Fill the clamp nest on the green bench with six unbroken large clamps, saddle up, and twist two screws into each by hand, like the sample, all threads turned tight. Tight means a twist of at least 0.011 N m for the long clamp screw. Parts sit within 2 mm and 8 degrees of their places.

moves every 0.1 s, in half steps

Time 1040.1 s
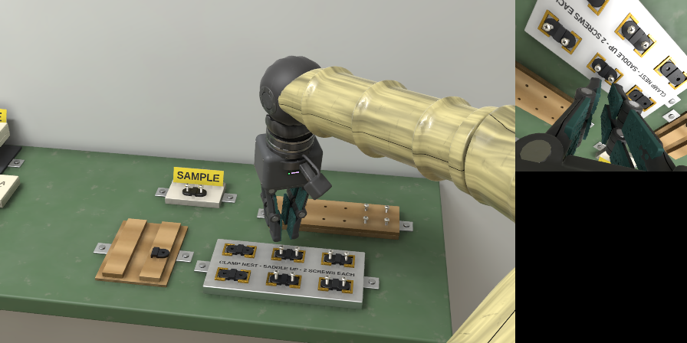C532 R509665481495598517404500470013e567587367

R530490520500446500500e508526501
R539496523500438500500e508534504
R547498527500430500500e504538509
R551500530500424500500e499538513
R554500530500422500500e493536518
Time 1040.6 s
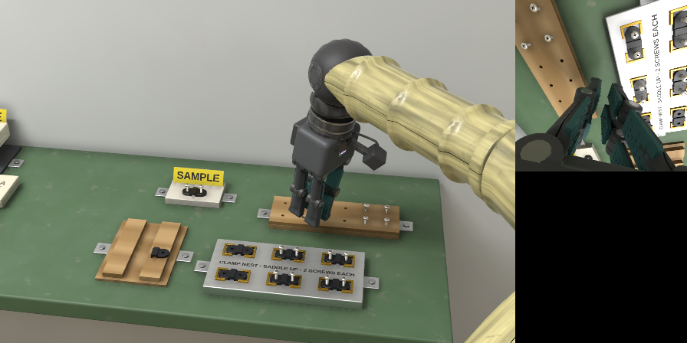C532 R521664488486598510440500420013e569595368

R554500527500420500500e488534521
R552500524500422500500e483530525
R546500519502426499500e484524522
R541504515502430499500e480520524
R534506512502440499500e480516524
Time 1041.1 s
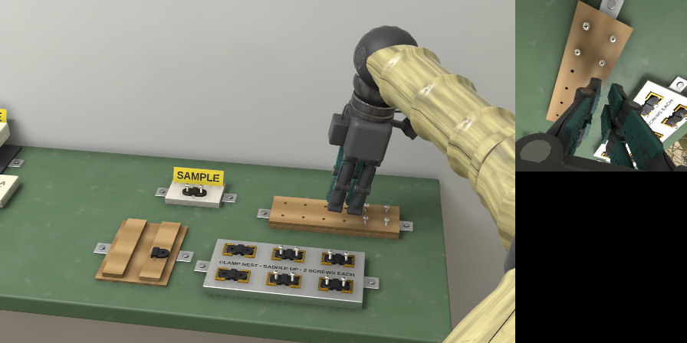C532 R534664493482598499504500400013e564603374

R527512510500452500500e483516517
R515516504500466500500e489514513
R507516500500480497500
R502510499
hold
